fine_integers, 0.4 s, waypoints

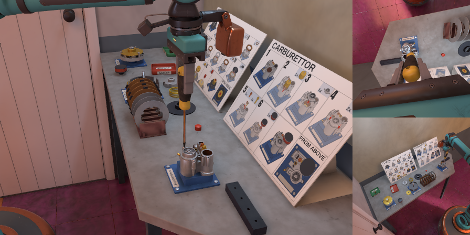R 696 -142 258, 0 0 -100, -12 99 0, 33. Camera 527 -830 581, 18 85 -50, 98 -21 0
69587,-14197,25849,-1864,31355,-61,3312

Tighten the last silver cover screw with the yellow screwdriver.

69702,-14417,25966,11959,29014,-24,2346
